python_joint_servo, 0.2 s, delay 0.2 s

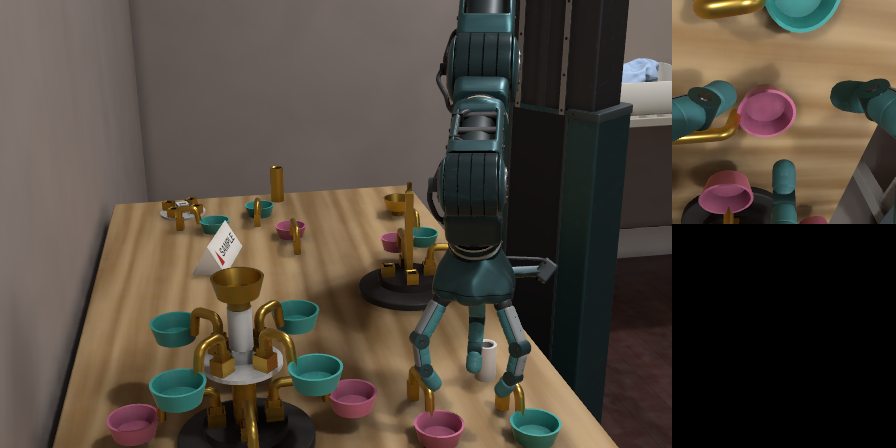R joints -36 49 32 2 -111 3, 482 300 86, 14 10 -99, 83 54 17, 71, tips 0 -44 152, 38 22 152, -38 22 153. Torso joints 746. Base. Camera 1201 861 598, -63 -69 -34, -73 68 -2
arm.servo_j([-0.633, 0.848, 0.565, 0.040, -1.938, 0.059])
arm.gripper.move(0.071)
arm.move_thumb(0.000, -0.044, 0.152)
arm.move_index(0.038, 0.022, 0.152)
arm.move_middle(-0.038, 0.022, 0.153)
torso.move(0.746)
base.move(0.000, 0.000, 0.000)

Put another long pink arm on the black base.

arm.servo_j([-0.572, 0.835, 0.605, 0.341, -1.884, 0.630])
arm.gripper.move(0.072)
arm.move_thumb(0.000, -0.044, 0.153)
base.move(0.000, 0.000, -0.001)
